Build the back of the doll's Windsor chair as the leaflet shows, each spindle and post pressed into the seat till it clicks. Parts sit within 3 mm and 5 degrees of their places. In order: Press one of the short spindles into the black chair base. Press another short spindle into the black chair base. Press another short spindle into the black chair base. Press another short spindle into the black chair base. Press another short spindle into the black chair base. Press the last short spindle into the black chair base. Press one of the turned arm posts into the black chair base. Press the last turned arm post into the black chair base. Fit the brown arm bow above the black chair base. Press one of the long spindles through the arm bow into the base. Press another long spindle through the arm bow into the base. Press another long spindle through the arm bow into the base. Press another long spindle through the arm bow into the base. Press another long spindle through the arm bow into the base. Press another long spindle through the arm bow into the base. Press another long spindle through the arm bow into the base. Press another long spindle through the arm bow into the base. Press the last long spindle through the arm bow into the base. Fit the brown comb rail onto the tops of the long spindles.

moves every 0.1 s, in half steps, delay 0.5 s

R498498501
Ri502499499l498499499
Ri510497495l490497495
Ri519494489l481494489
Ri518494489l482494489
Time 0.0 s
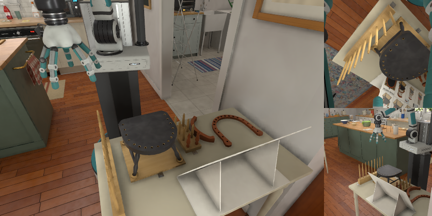C535 R424561388500600500599500517158t500410647i585472647m553573647r447573647l415472647e424464484

Ri516495489l484495489
Ri512496491l488496491
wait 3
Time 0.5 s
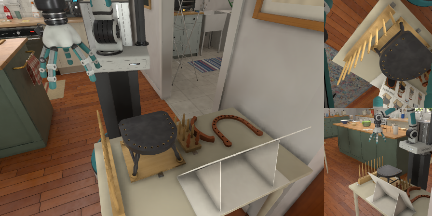C535 R424561388500600500599500516158t500410647i601467638m553573647r447573647l399467638e424464484

B504503500
B513512500
B525522500
B534529500
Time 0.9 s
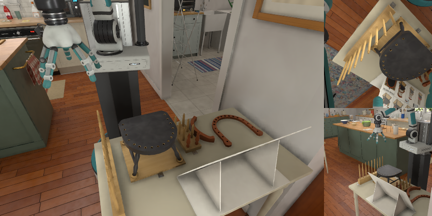C535 R424561388500600500599500516158t500410647i613463629m553573647r447573647l387463629e424464484

B537532500
B534530500
B526523500
B515513500
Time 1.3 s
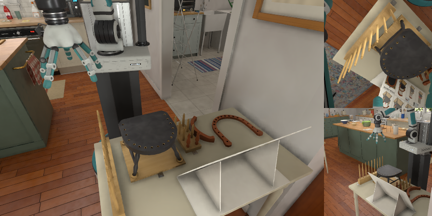C535 R428560384500600500599500516158t500410647i613463629m553573647r447573647l387463629e429464479

hold
hold
hold
hold
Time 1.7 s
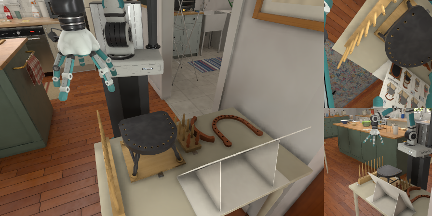C535 R445561370499600500599500516158t500410647i613463629m553573647r447573647l387463629e444464467

hold
hold
hold
hold
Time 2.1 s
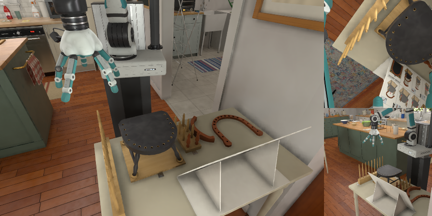C535 R445560370500600500599500516158t500410647i613463629m553573647r447573647l387463629e445464466

R510506507500510500500t500504500m498497500r502497500
R525516515500522500500t500507500m496494500r504494500
R541526524498536499500t500510500m494492500r506492500
R554534530498548499500t500510500m494492500r506492500
R563540533500554500500t500509500m494492500r506492500
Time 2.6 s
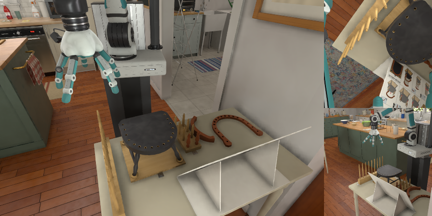C535 R446561370500600500599500516158t500410647i613463629m553573647r447573647l387463629e446464466

R565542533500558500500t500507500m494492500r506492500
R565542533501558498500t500505500m494491500r506491500
R565542535501558498500t500505500m494491500r506491500
R565542535501558498500t500506500m494491500r506491500
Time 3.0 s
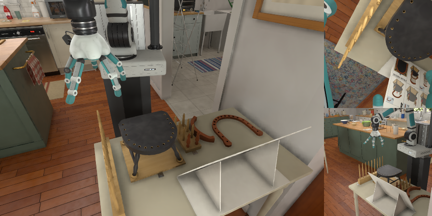C535 R453565373500600500600500495146t500419647i613463629m548565647r452565647l387463629e447463468

R565540535499558498500t500507500m493491500r507491500
R565540533499558498500t500508500m493491500r507491500
R565542533501558498500t500508500m493491500r507491500
R565544535501558498500t500508500m493491500r507491500
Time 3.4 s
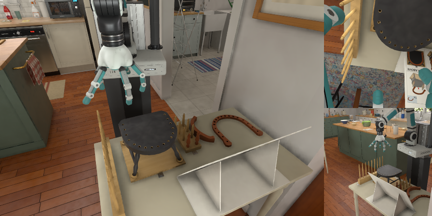C535 R468575381499600500588501453123t500428647i613463629m540555647r460555647l387463629e448463468

R565542533501556498500t500508500m493491500r507491500
R565540533501556498500t500508500m493490500r507490500
R565540535499558498500t500509500m493490500r507490500
R565542535499558498500t500510500m493490500r507490500
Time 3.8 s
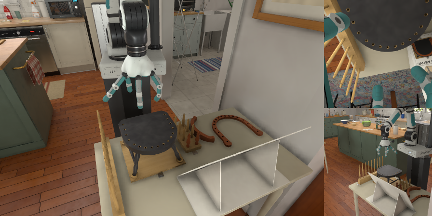C535 R483585388499600500559500419100t500437647i613463629m532545647r467545647l387463629e452464465

R565542533501558498500t500511500m493490500r507490500
R565540533501558498500t500512499m493490499r507490499
R563542533501558498500t500512499m493490499r507490499
R563542533501558498500t500511500m496495500r504495500
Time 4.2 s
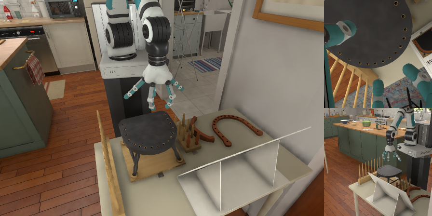C535 R498594395499600500519500402075t500447647i613463629m524534647r476534647l387463629e458465461

R563540533499556498500t500511500m497496500r503496500
R560536532499552498500t500511500m497496500r503496500
R554532528501548498500t500511500
R541526522501538498500t500503498m497496498r503496498
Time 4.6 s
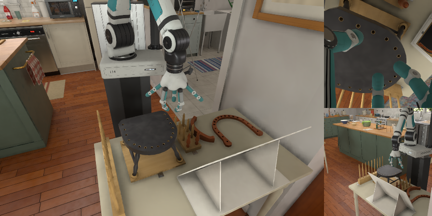C535 R513604403499600500475500403047t500461647i613463629m516522647r484522647l387463629e467469456

R532520518501530498500t500511494i497501502m493490494r507490494l503501502
R523514515501522498500t500502500i500501500m500499500r500499500l500501500
R518510511500516500500t500502500i500501500m499499500r501499500l500501500
R509506507498510499500t500507497i497501503m496495497r504495497l503501503
